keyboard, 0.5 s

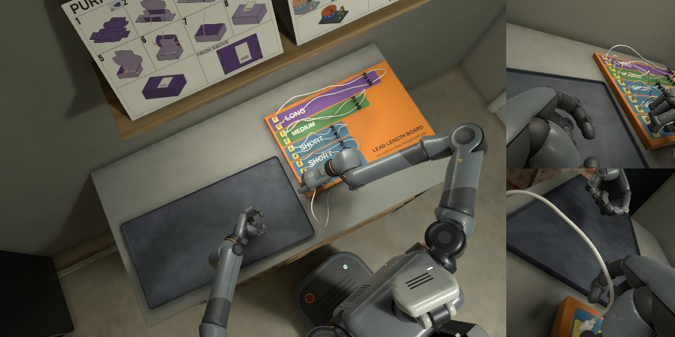R 140 1471 366, -8 100 -1, -96 -8 -26, 18, tips 17 22 108, 26 70 109, 6 44 75, -13 40 67. L -37 1421 233, 83 53 18, 33 -20 -92, 9, tips 17 -28 107, 26 -64 109, 6 -43 74, -13 -41 66. Base. Camera 1508, -5 96 29, 100 5 0

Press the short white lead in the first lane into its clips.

R> a1 r58 w17
